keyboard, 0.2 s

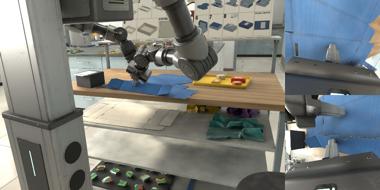R -53 290 1160, -25 73 64, 83 50 -25, 0. L 3 316 1236, 43 89 -15, 74 -44 -51, 0. Base. Camera 331, -2 29 96, 100 5 0

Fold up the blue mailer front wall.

-
